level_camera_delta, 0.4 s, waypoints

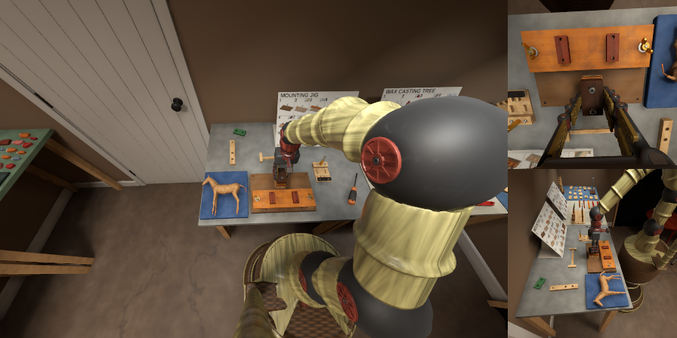R 132 701 400, 0 100 0, -100 0 -4, 43. Base. Head 0 58. Camera 802, 0 85 52, 100 0 0

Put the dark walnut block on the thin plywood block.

R500518500501500500515 B500500500
